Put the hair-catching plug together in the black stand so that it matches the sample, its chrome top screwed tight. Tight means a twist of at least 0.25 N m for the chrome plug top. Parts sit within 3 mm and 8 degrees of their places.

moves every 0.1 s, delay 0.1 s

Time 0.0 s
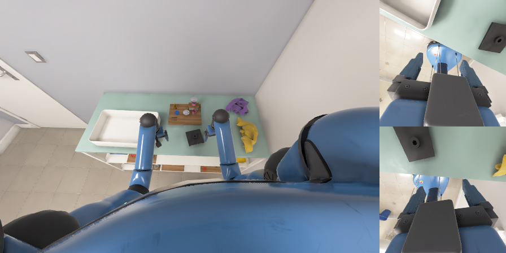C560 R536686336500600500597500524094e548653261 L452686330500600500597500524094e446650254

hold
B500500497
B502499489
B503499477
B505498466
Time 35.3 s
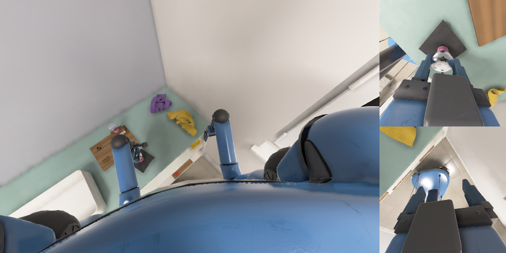C560 R536686336500600500597500524094e548653261 L418700310501600500505500600054e443653235

L500502500500550500500
L500502500500551500500
L500502500500551500500
L500502500500551500500
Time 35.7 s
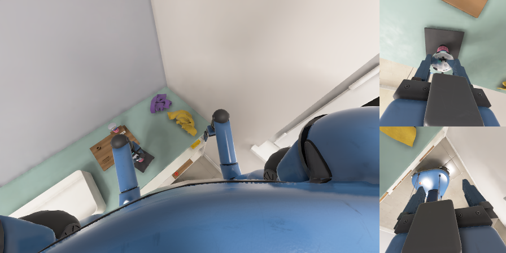C560 R536686336500600500597500524094e548653261 L418700310500600500566500575054e443653235

L500502500500552500500
L500502500500552500500
L500502500500551500500
L500502500500551500500
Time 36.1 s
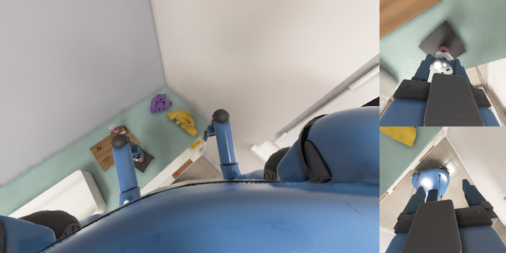C560 R536686336500600500597500524094e548653261 L418700310500600500600500498054e443653235

L499502500500551500500
L499502500500551500500
L500502500500552500500
L500502500500552500500
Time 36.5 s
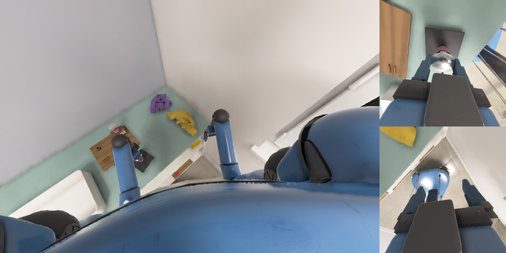C560 R536686336500600500597500524094e548653261 L418700310500600500569500428054e443653235

L499502500500551500500
L499502500500551500500
L500502500500551500500
L500502500500551501500
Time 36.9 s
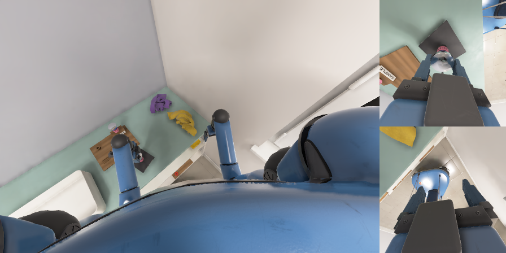C560 R536686336500600500597500524094e548653261 L418700310500600500499500400054e443653235

L499502500500551500500
L499502500500552500500
L499502500501552500500
L500502500500548500513
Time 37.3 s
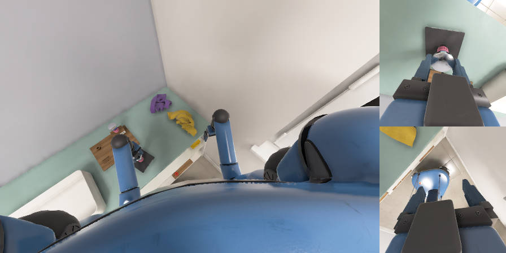C560 R536686336500600500597500524094e548653261 L418700310500600500436500423054e443653235

L500502500500530501500
L499502500500512500500
L499502500500504500500
hold
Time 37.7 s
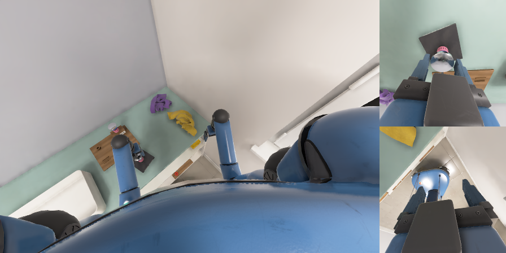C560 R536686336500600500597500524094e548653261 L418700310500600500412500452067e444653234

hold
hold
hold
hold
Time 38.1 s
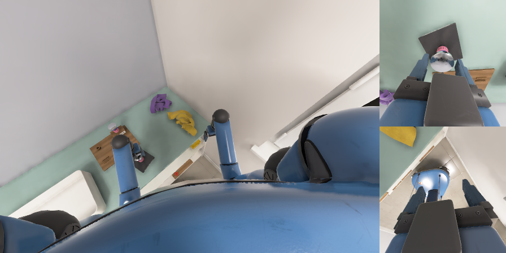C560 R536686336500600500597500524094e548653261 L418700310500600500412500452067e444653234

hold
L500500500500477500500
L500500500500454500500
L500500500500447500500
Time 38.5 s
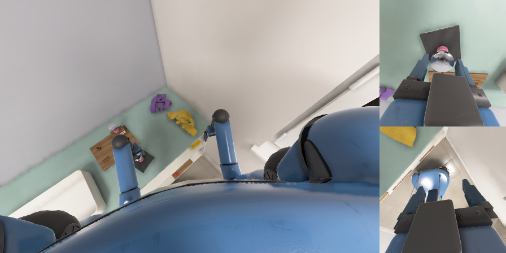C560 R536686336500600500597500524094e549653261 L418700309500600500434500425067e444653234

L500500500500447500500
L500500500500446500500
L500500500500446500500
L500499500500447500500
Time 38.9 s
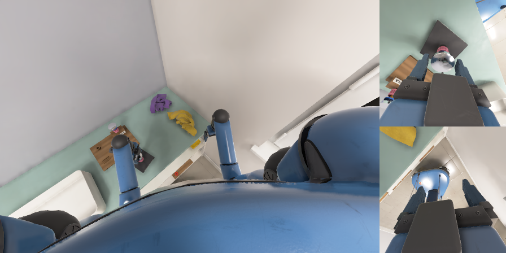C560 R536686336500600500597500524094e548653261 L418701310500600500500500400067e444653234

L500499500500446500500
L500500500500446500500
L500500500500447500500
L500500500500447500500
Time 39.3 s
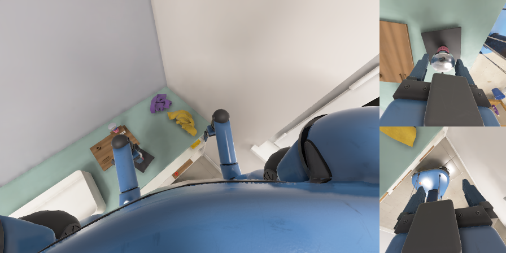C560 R536686336500600500597500524094e548653261 L418701310500600500573500432067e444653235

L500500500500446500500
L501500500500446499500
L501499500500447499500
L500499499499447500500
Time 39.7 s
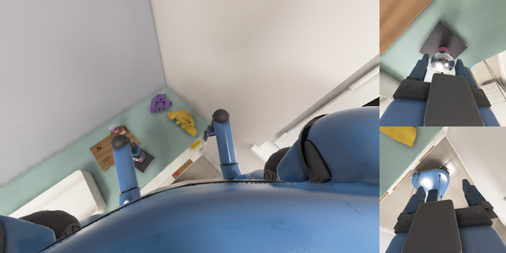C560 R536686336500600500597500524094e548653261 L418700310501600500599499517067e444653235

L500500500499446500500
L500500500500446500500
L500500500500447500500
L500500500500447500500
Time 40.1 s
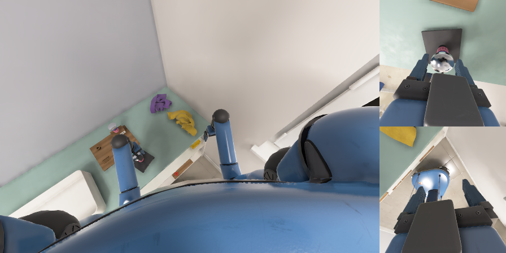C560 R536686336500600500597500524094e548653261 L418700310501600500563500578067e443653235

L500500500500446500500
L500500500500446500500
L500499500500447500500
L500499500500447500500
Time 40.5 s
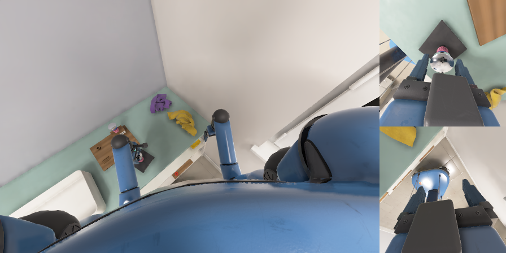C560 R536686336500600500597500524094e548653261 L418700310501600500476500597067e444653235

L500500499500446500500
L500500499500446500500
L500500500500450500478
L500500500500468500500
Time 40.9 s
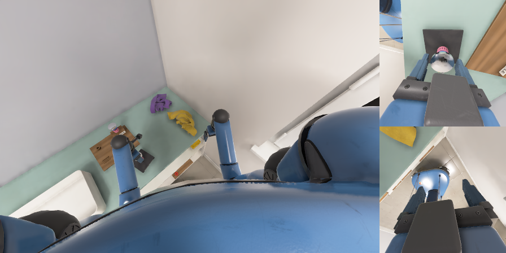C560 R536686336500600500597500524094e548653261 L418700310501600501413500550067e444653234

L500500500500488500500
hold
hold
hold
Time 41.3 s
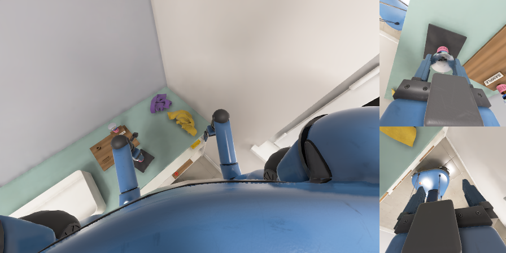C560 R536686336500600500597500524094e548653261 L418700310501600501408500540054e444653234

hold
hold
hold
L500500500500523500500
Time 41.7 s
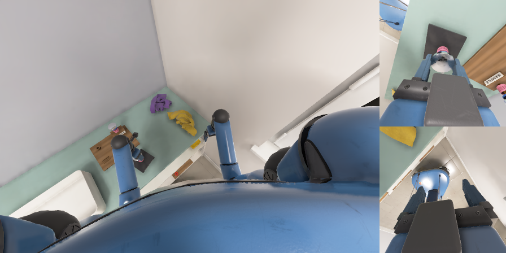C560 R536686336500600500597500524094e548653261 L418700310501600501409500540054e444653234

L500500500500546500500
L500500500500553500500
L500500500500553500500
L500500500500553500500
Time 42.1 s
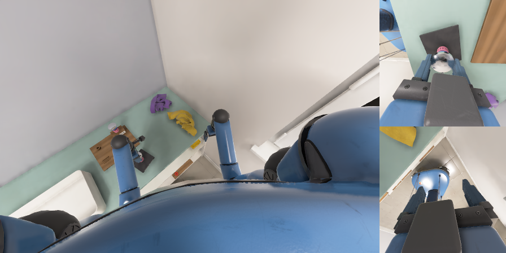C560 R536686336500600500597500524094e548653261 L418701310501600500461500592054e444653234

L500500500500554500500
L500500500500554500500
L499500500501553500500
L499500500501554500500
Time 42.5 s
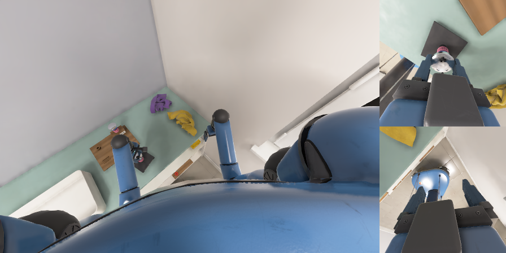C560 R536686336500600500597500524094e548653261 L418701310501600500531500595054e443653235

L500500500500554501500
L500500500500554501500
L499500500500554500500
L499500500500553500500
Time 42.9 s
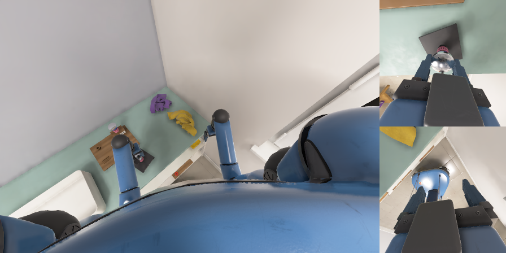C560 R536686336500600500597500524094e548653261 L418701309501600499595499532054e443653235

L500500500500553500500
L500500500501554500500
L500500500501554500500
L500500500500554500500
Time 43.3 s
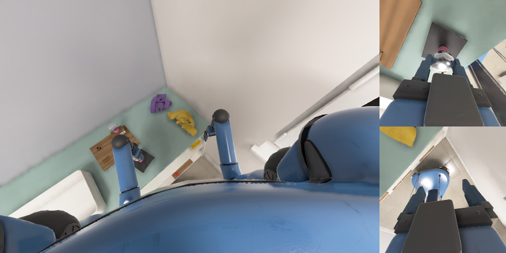C560 R536686336500600500597500524094e548653261 L418701309500600499592499462054e443653235

L500500501500554500500
L500500500500553500500
L500500500501553500500
L500500500501554500500
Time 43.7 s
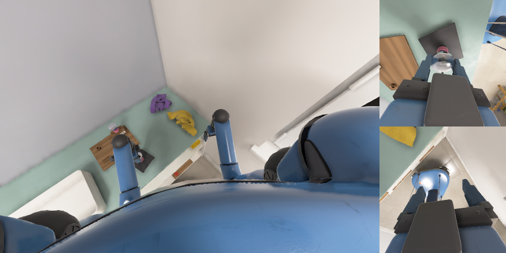C560 R536686336500600500597500524094e548653261 L418701309500600499526500403054e444653235

L500500500500554500500
L500500500500554500500
L500500500500554500500
L500500500500554500500
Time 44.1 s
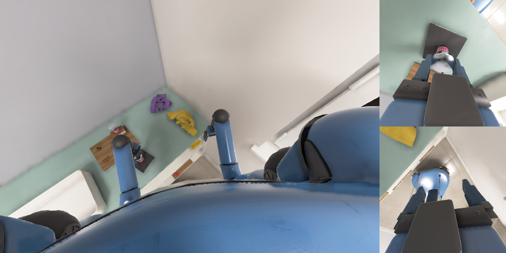C560 R536686336500600500597500524094e548653261 L418701309499600500446500416054e444653234

L500500500500550500514
L500500500500532500500
L500500500500512500500
hold
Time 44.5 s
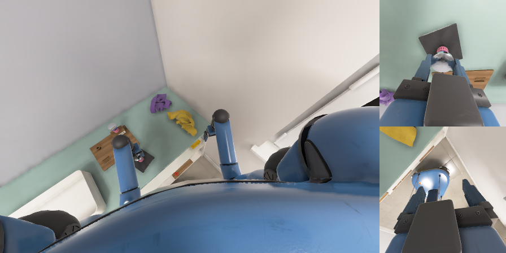C560 R536686336500600500597500524094e548653261 L418701310499600500413500451059e444653234

hold
hold
hold
L500500500500477500500
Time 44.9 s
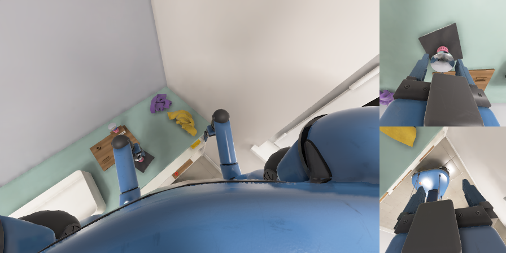C560 R536686336500600500597500524094e548653261 L418701310499600500412500452068e444653234

L500500500500454500500
L500500500500446500500
L500500500500445500500
L500499500500445500500
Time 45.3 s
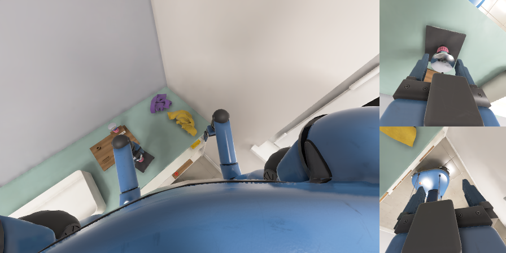C560 R536686336500600500597500524094e548653261 L418701310499600500461500408068e444653234

L500499500500446500500
L500500500500446500500
L500500500500446500500
L500499500500445500500
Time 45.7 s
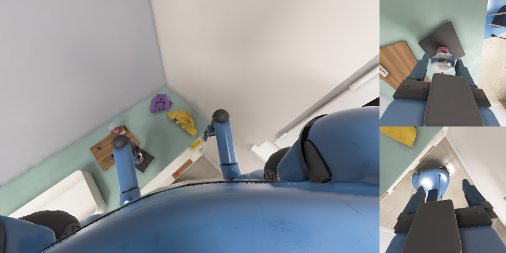C560 R536686336500600500597500524094e548653261 L418701310500600499541500409068e444653235

L500499500500445500500
L500500500500446500500
L500500499500446500500
L500500499500445500500
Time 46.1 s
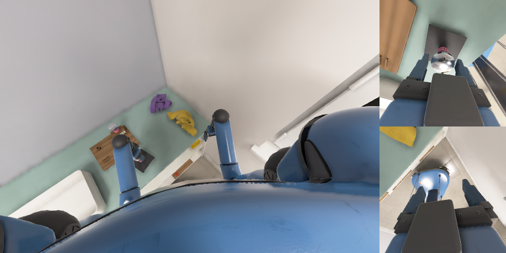C560 R536686336500600500597500524094e548653261 L418701310500600500595500470068e443653235

L500500500500445500500
L500500500500446500500
L500500500500446500500
L500500500500446499500
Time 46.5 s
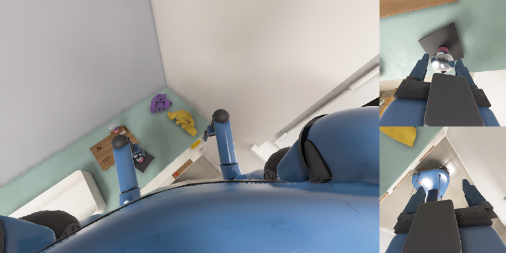C560 R536686336500600500597500524094e548653261 L418701309500600500586500551068e444653235

L500499500500446499500
L500499500500445500500
L500500500500445500500
L500500500500446500500
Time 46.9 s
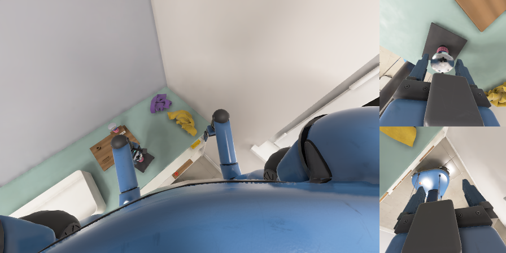C560 R536686336500600500597500524094e548653261 L418701310501600500520500598068e444653235

L500500500500446500500
L500500500500445500500
L500500500500445500500
L500500500500446500500
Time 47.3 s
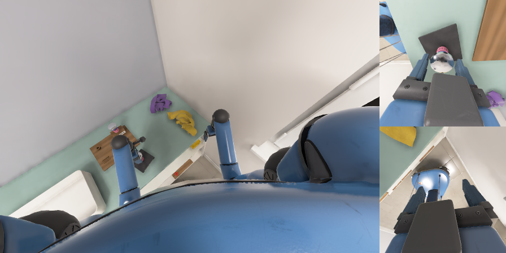C560 R536686336500600500597500524094e548653261 L418701310501600501441500580068e444653234

L500499500500446500500
L500499500500445500500
L500500499500448500478
L500500499500465500500
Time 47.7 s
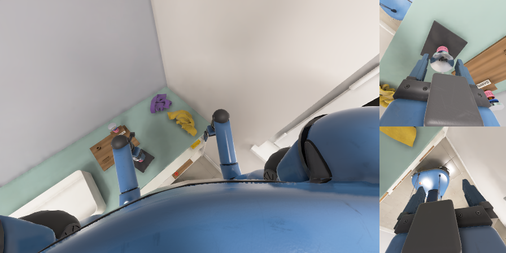C560 R536686336500600500597500524094e548653261 L418701310500600501400500501068e444653234

L500500500500483500500
L500500500500494500500
hold
hold
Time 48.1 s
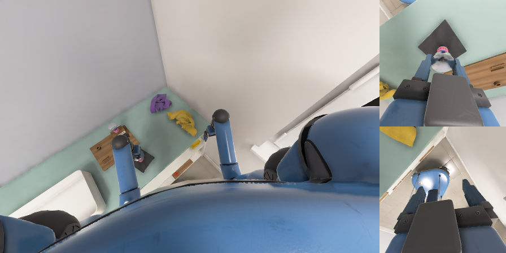C560 R536686336500600500597500524094e548653261 L418701310500600501401500485054e444653234

hold
L500500500500500500492
hold
hold
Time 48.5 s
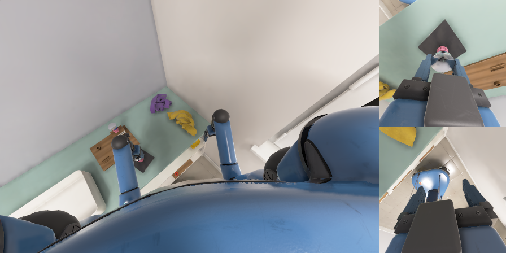C560 R536686336500600500597500524094e548653261 L418701310500600501401500485054e444653234

L500500500500523500500
L500500500500546500500
L500500500500554500500
L500500500500555500500
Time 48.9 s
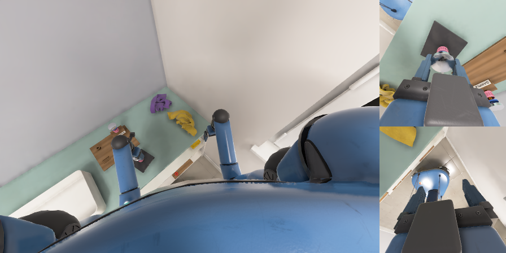C560 R536686336500600500597500524094e548653261 L418701310500600501408500540054e444653234

L500500500500555500500
L500500500500554500500
L500500500500554500500
L500500500500555501500
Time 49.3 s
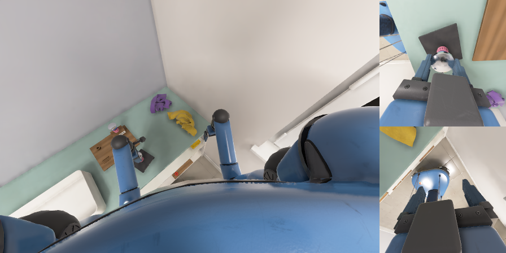C560 R536686336500600500597500524094e548653261 L418701310501600501458500591054e444653234

L499500500500555501500
L499500500500554500500
L499500500500554500500
L499500500500555501500
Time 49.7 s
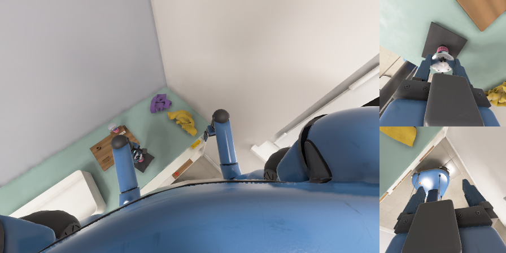C560 R536686336500600500597500524094e548653261 L418701310502600500539499592054e443653235

L499500500500555501500
L499500500500554501500
L499500500501555501500
L499500500501555501500
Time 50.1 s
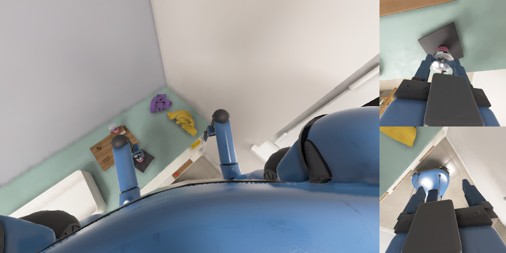C560 R536686336500600500597500524094e548653261 L418701309501600499598499522054e443653235

L499500501501554501500
L499500501500554501500
L499500501501555500500
L499500501501555500500
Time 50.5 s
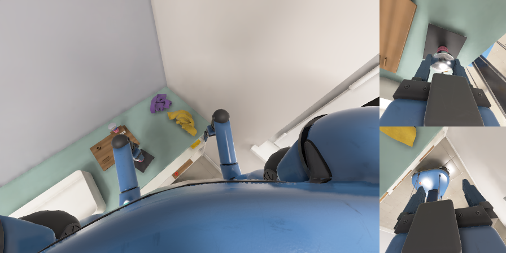C560 R536686336500600500597500524094e548653261 L418701309501600499582499442054e443653235

L500500501501555501500
L500500501501555501500
L500500501501554500500
L500500501501554500500
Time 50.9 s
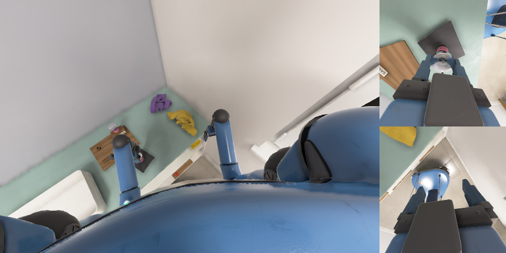C560 R536686336500600500597500524094e548653261 L418701309499600499522499402054e443653235

L500500501501555500500
L500500501501555499500
L500500500501555499500
L500500500501551500514
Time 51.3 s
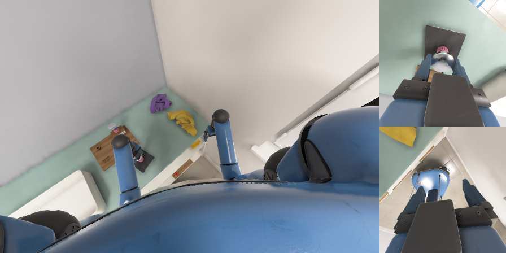C560 R536686336500600500597500524094e548653261 L418701310499600500442499418054e444653235

L500500500500535500500
L500500500500518500500
hold
hold
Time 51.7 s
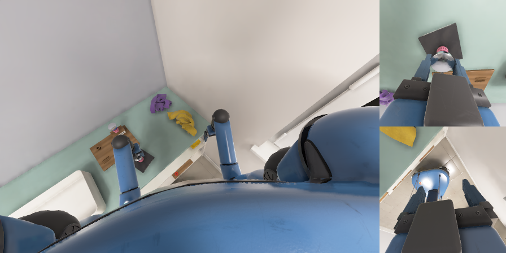C560 R536686336500600500597500524094e548653261 L418701310499600500412499452068e444653234

L500500500500500499500
hold
L500500500500500500500
hold
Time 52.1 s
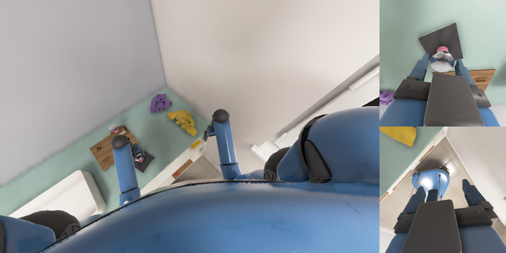C560 R536686336500600500597500524094e548653261 L418701310500600500412500452068e444653234

hold
L500500499500478500500
L500500499500456500500
L500500500500449500500
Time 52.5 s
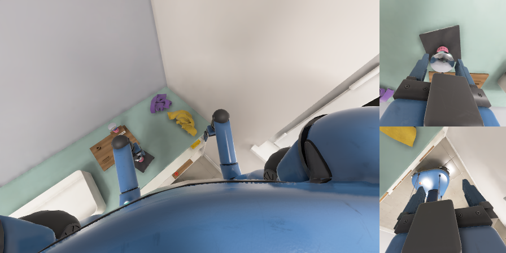C560 R536686336500600500597500524094e548653261 L418701309500600500426500433068e444653234

L500499500500448500500
L500499500500448500500
L500500500500448500500
L500500500500448500500
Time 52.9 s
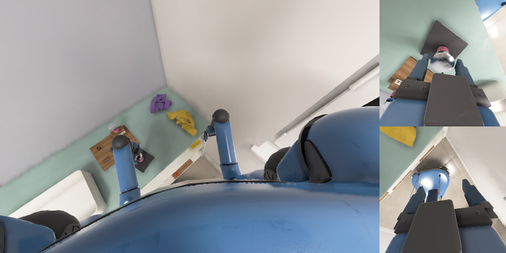C560 R536686336500600500597500524094e548653261 L418701309500600500496500400068e444653234

L500500500500448500500
L501500500500448500500
L501500500500448500500
L500499500499448500500
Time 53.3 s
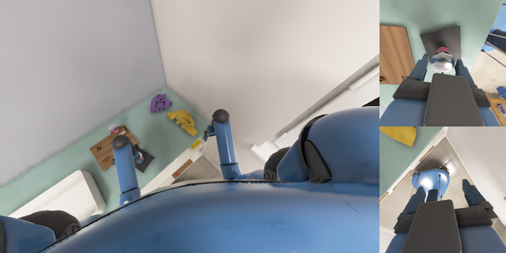C560 R536686336500600500597500524094e548653261 L418701310500600500576500434068e444653234

L500499500500448499500
L500500500500449500500
L500500500500449500500
L500500500500448500500
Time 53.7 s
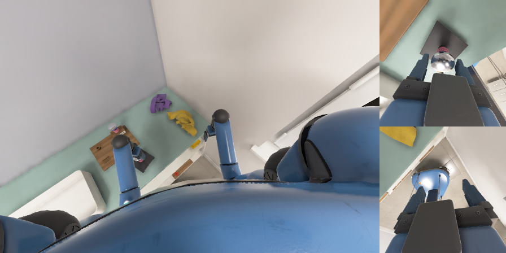C560 R536686336500600500597500524094e548653261 L418701309500600499600500498068e444653235

L500500500500448500500
L500500500500448500500
L500499500500448500500
L500499500500448500500
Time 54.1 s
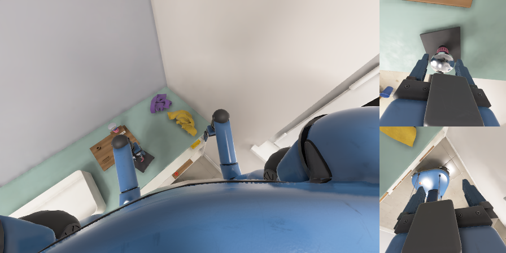C560 R536686336500600500597500524094e548653261 L418701310500600500571500570068e443653235

L500500500500448500500
L500500500500448500500
L500500500500448500500
L500500500500448500500
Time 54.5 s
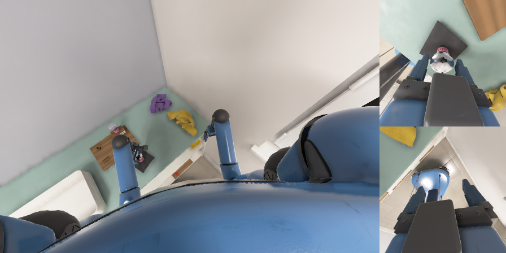C560 R536686336500600500597500524094e548653261 L418701310501600500490500599068e444653235

L500500499500452500478
L500499499501469500500
L500499500501488500500
hold
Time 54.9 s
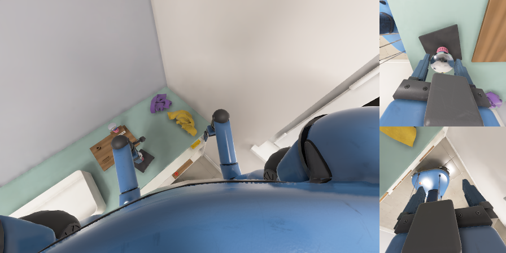C560 R536686336500600500597500524094e548653261 L418701310500600501445499584056e444653234

hold
hold
hold
hold
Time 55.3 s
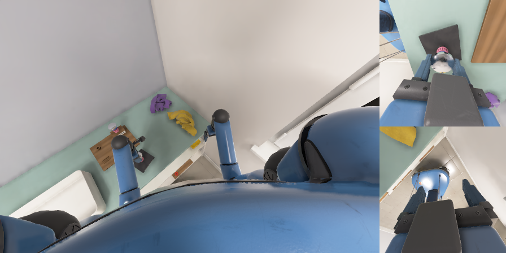C560 R536686336500600500597500524094e548653261 L418701310500600501445499583054e444653234

L500500500500522500500
L500500500500543500500
L500500500500550500500
L500500500500550500500
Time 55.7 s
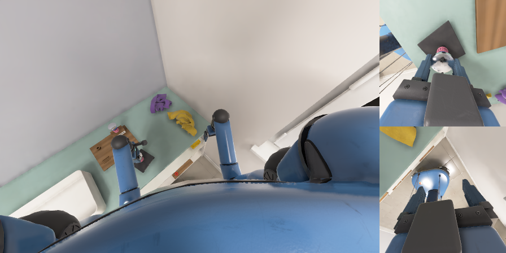C560 R536686336500600500597500524094e548653261 L418701310501600501484499599054e444653234

L500500500500550500500
L500500500500551501500
L500500500500551501500
L500501500500551501500
